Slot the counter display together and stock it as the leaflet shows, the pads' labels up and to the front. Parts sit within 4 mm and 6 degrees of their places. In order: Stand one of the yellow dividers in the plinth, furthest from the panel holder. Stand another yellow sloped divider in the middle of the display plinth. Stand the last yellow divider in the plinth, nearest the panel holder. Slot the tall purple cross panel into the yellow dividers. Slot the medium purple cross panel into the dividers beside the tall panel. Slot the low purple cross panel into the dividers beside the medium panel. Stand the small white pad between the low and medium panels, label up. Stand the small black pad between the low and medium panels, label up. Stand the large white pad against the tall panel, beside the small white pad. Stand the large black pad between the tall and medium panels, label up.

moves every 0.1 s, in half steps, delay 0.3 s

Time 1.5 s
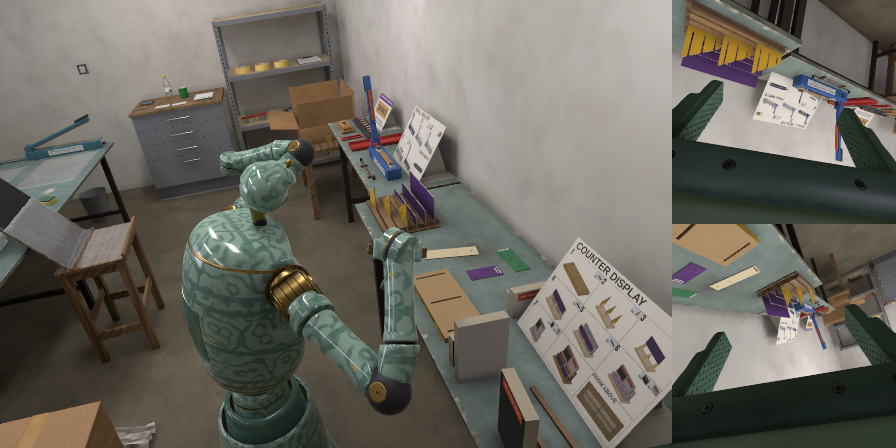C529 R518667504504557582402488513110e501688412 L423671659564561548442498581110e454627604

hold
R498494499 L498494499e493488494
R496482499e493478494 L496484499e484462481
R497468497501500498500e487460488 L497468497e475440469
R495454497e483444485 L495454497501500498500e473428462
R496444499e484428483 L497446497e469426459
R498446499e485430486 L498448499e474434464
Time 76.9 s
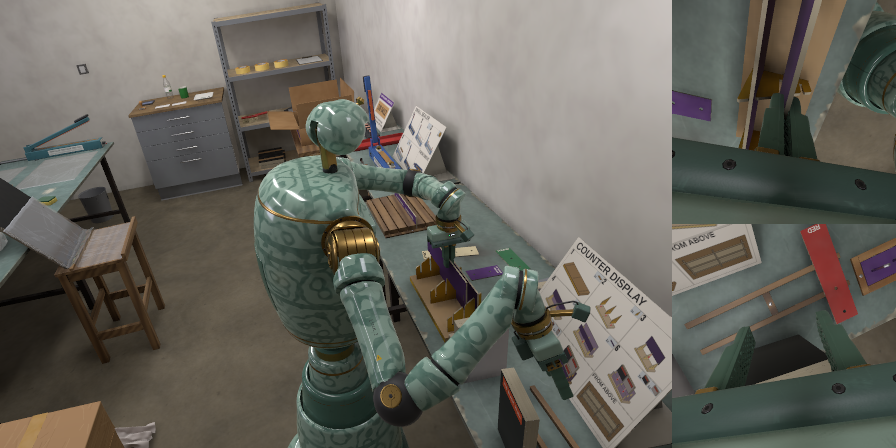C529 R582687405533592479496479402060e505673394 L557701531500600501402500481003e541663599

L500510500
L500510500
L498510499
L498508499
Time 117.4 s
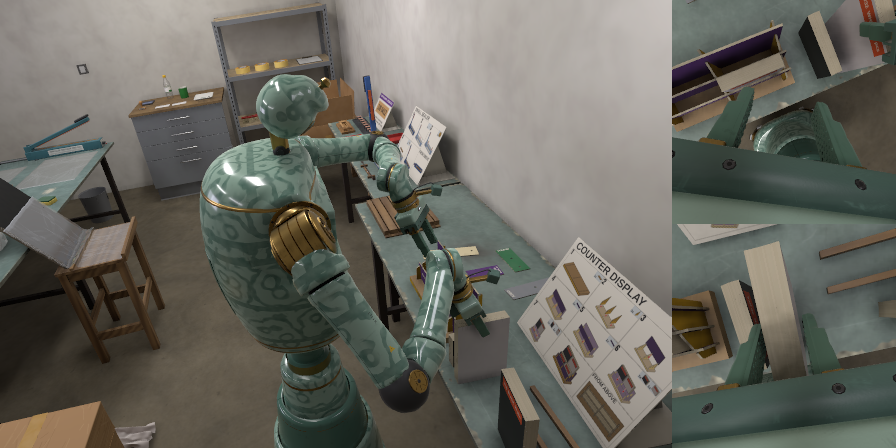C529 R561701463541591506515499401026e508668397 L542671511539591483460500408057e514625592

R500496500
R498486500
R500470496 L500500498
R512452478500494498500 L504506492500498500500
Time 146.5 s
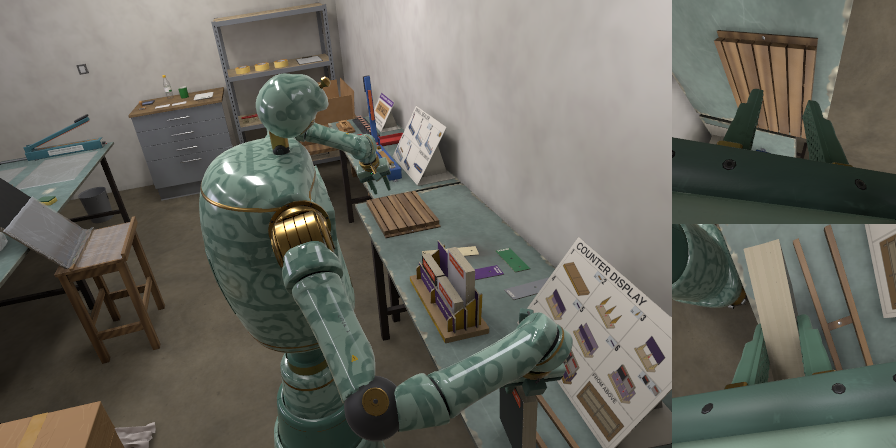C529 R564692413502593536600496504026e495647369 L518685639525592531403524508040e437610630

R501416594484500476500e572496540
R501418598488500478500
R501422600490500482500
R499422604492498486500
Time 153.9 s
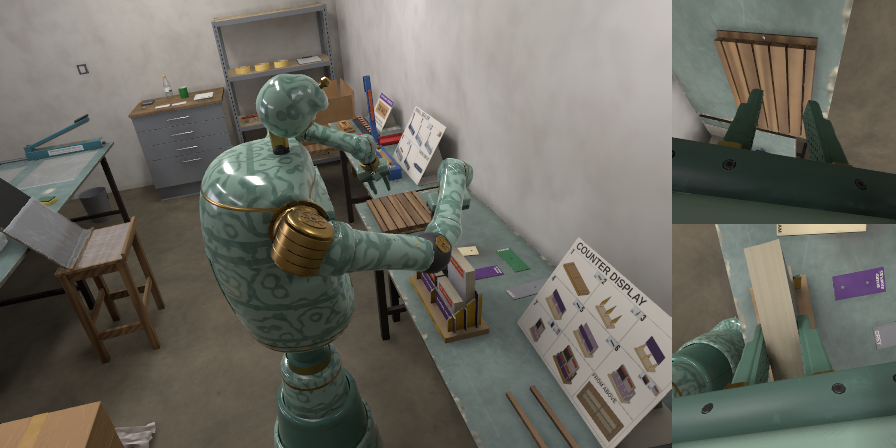C529 R556679553493591540598499518026e533644465 L518685639525592531403524508040e437610630

hold
R500504498500500500506
R500514498
R498532498
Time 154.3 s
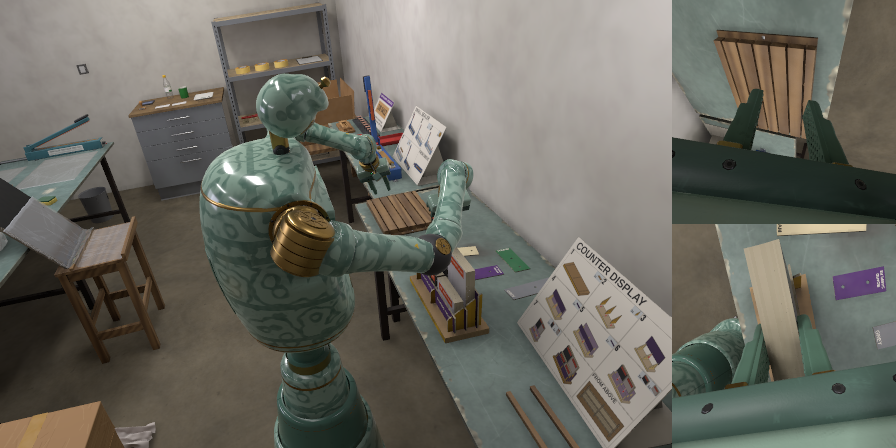C529 R556679552493591540598499518026e533645465 L518685639525592531403524508040e437610630

R498544498
R498550498
R498548498
R498538498
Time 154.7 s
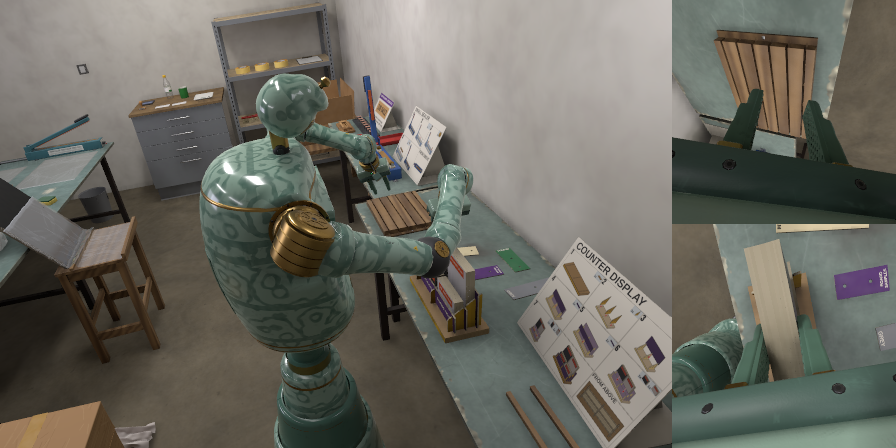C529 R556686552493591540598499518026e531648464 L518685639525592531403524508040e437610630

R498528498
R500518498
R500512498
R498506498
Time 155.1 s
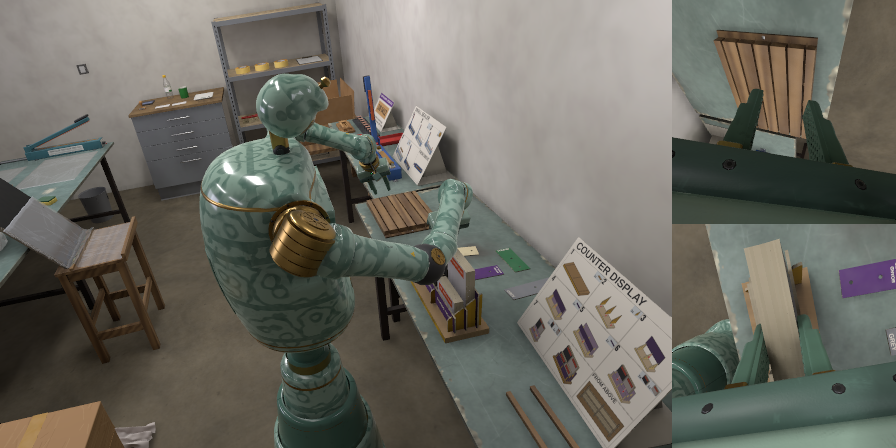C529 R556694552493591540598499519026e529651464 L518685639525592531403524508040e437610630

R498500498
hold
R500498498500500502500
hold
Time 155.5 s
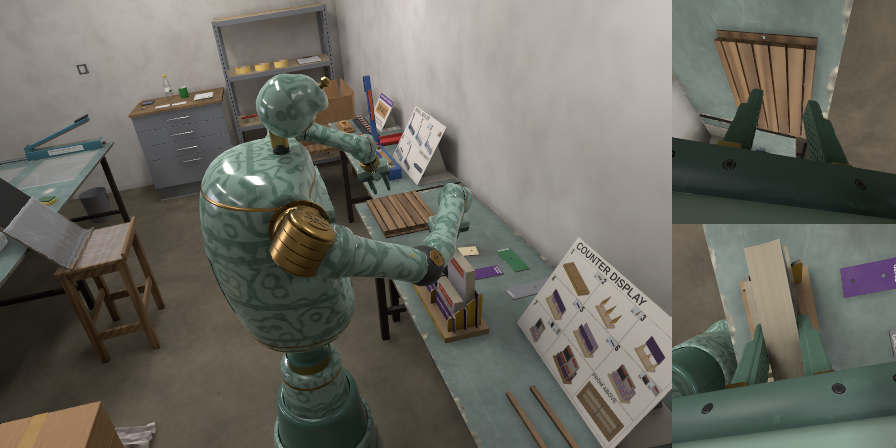C529 R556697552493591540598499519026e528652465 L518685639525592531403524508040e437610630

hold
R498502498500500500518
hold
hold
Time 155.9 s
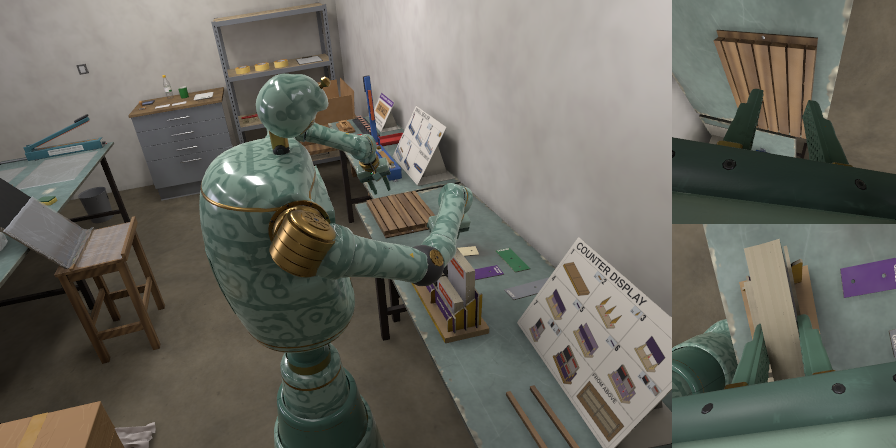C529 R556697552493591540598500519026e528651465 L518685639525592531403524508040e437610630

hold
R500496500
R500486500
R498472498
R496450490
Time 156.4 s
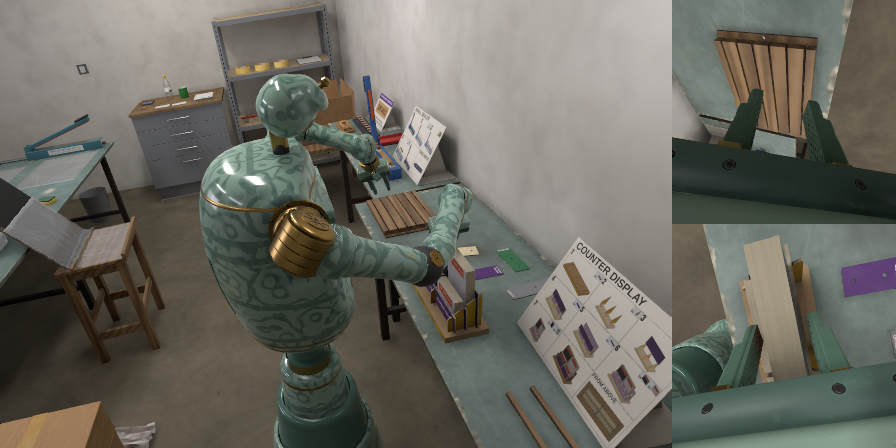C529 R556697552493591540598500519044e528652465 L518685639525592531403524508040e437610630

R494430478498502496500
R486430448496502490500
R479442416494502484500
R475456394494504480500
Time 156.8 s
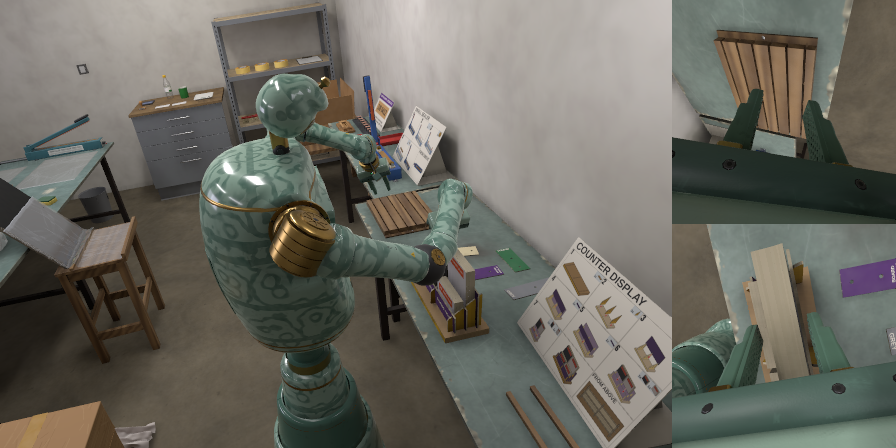C529 R556691551493591540598499519044e530650464 L518685639525592531403524508040e437610630

R477462392492504480500
R479466400492504482500
R483470414492502484500
R488480438494502488500
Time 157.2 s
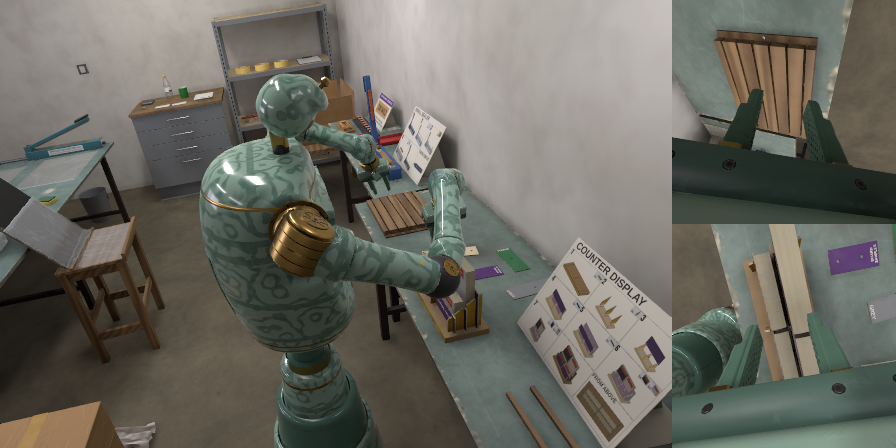C529 R553679537504592538598489516044e535651448 L518685639525592531403524508040e437610630

R492488460496502492500
R496494482
R498498494498500500500
hold
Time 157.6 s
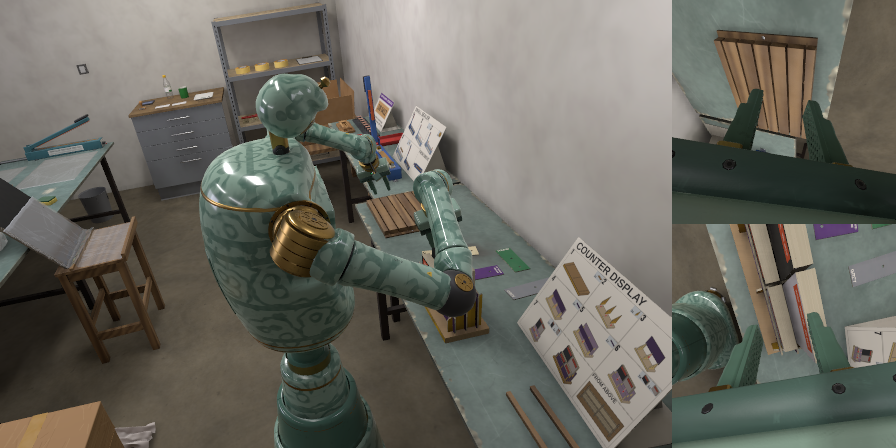C529 R549673519516593534596478514044e538648433 L518685639525592531403524508040e437610630

R500498500
hold
hold
hold
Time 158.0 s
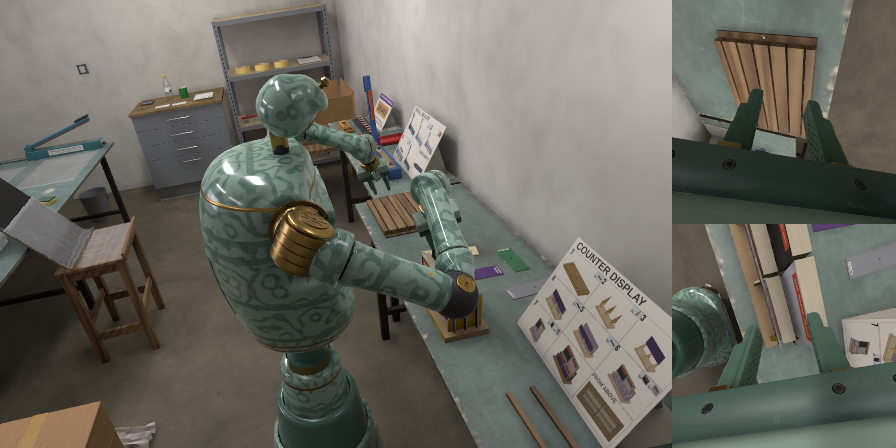C529 R549672517518593533596477514044e539647431 L518685639525592531403524508040e437610630

hold
hold
hold
hold
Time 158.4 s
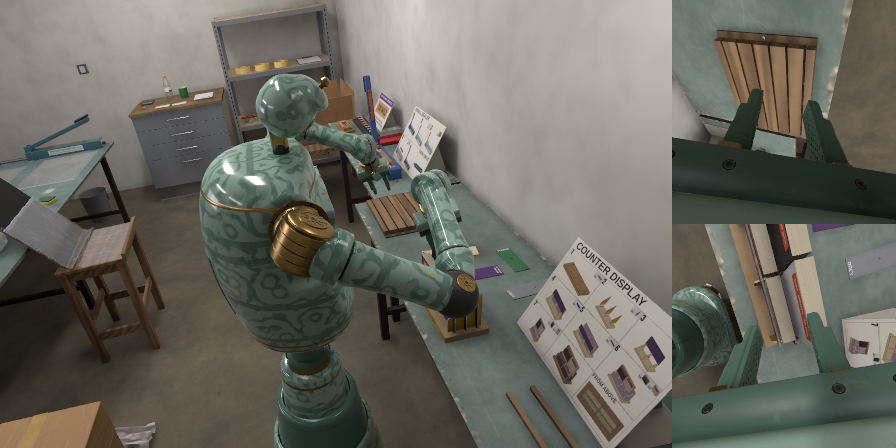C529 R549672517517593533596477514044e539647431 L518685639525592531403524508040e437610630

hold
hold
hold
hold
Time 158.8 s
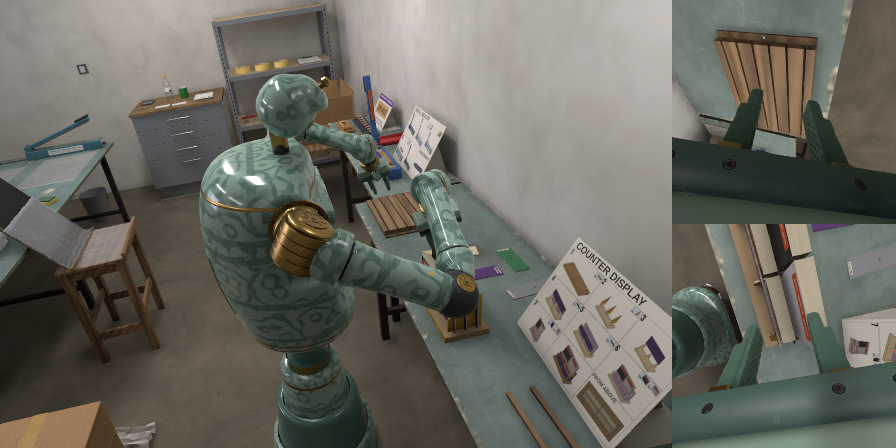C529 R549672517518593533596477514044e539647431 L518685639525592531403524508040e437610630

done
